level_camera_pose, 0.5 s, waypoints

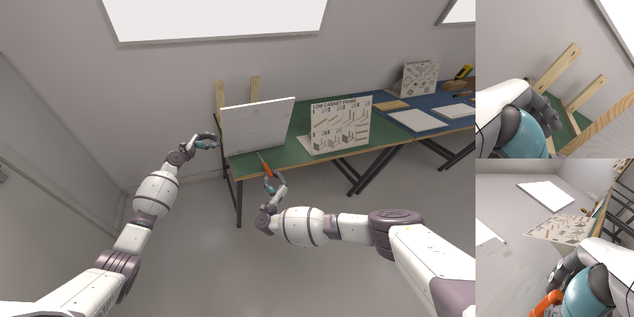R 174 709 565, -29 -4 96, 94 -18 27, 11, tips 21 41 153, 34 77 154, 8 70 154. L -123 605 717, 92 24 32, 32 2 -95, 36, tips 21 -31 153, 33 -87 155, 9 -87 154. Base. Head 2 46. Camera 1536, 0 72 70, 100 0 0
R543677391471496596594482527011t500500500i500500500m500500500 L469651429592524532532502405036t500500500i500500500m500500500 B500500500 E500500

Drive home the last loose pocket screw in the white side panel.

R566678398471496596595482528000t504527490i497484494m499489495 L466620431592536515514504401046t500505499i500496500m500496500
